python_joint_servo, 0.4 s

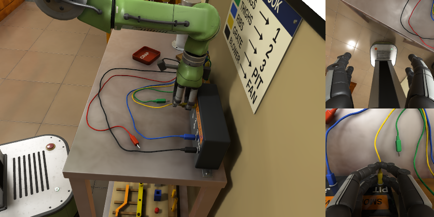R joints 15 30 11 44 147 106 66, 573 -329 53, -4 2 -100, 42 91 0, 0, tips 18 -4 147, 18 6 147, -18 12 146, -18 -10 146. L joints -29 -53 77 89 120 148 -121, 310 71 207, 0 0 -100, 0 -100 0, 126, tips 18 74 147, 18 -74 147, -18 -74 147, -18 74 147. Torso joints 809. Base. Camera 246 -793 539, 37 64 -68, 91 -41 11
right.servo_j([0.266, 0.515, 0.200, 0.773, 2.564, 1.857, 1.148])
right.gripper.move(0.000)
right.move_thumb(0.018, -0.004, 0.147)
right.move_index(0.018, 0.006, 0.147)
right.move_middle(-0.018, 0.012, 0.146)
right.move_ring(-0.018, -0.010, 0.146)
left.servo_j([-0.507, -0.923, 1.342, 1.547, 2.091, 2.583, -2.115])
left.gripper.move(0.126)
left.move_thumb(0.018, 0.074, 0.147)
left.move_index(0.018, -0.074, 0.147)
left.move_middle(-0.018, -0.074, 0.147)
left.move_ring(-0.018, 0.074, 0.147)
torso.move(0.809)
base.move(0.000, 0.000, 0.000)

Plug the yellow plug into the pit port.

right.servo_j([0.269, 0.563, 0.176, 0.737, 2.576, 1.821, 1.162])
right.move_thumb(0.019, 0.026, 0.126)
right.move_index(0.018, -0.036, 0.115)
right.move_middle(-0.018, -0.029, 0.119)
right.move_ring(-0.018, 0.031, 0.118)
left.servo_j([-0.506, -0.915, 1.343, 1.536, 2.091, 2.584, -2.117])
